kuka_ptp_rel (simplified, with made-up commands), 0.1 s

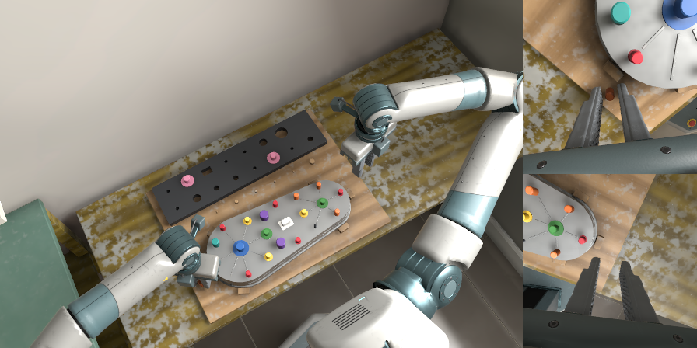R joints -33 110 68 133 126 -102 63, 350 -356 150, 0 0 -100, 0 -100 0, 28. L joints 114 32 -100 125 -72 81 -142, 451 100 33, 0 0 -100, -80 -61 0, 23. Torso joints 371. Base. Camera 37 157 1292, 37 -26 -89, -69 -72 -8

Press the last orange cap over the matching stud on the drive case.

L: PTP_REL {A1 -0.01, A2 -0.08, A3 0.01, A4 -0.12, A5 0.03, A6 0.04, A7 -0.04}
L: GRIP(0.0)
